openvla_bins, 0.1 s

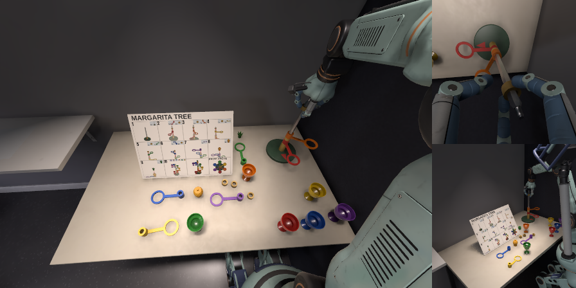R 337 -133 575, 11 42 90, 40 -85 35, 32, tips 0 -27 147, 20 10 145, -19 11 145. Base. Camera 666, 0 -62 -79

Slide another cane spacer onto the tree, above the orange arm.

128 134 135 142 133 125 30 128 128 128 128 128 128 128 128 128 128 128 128
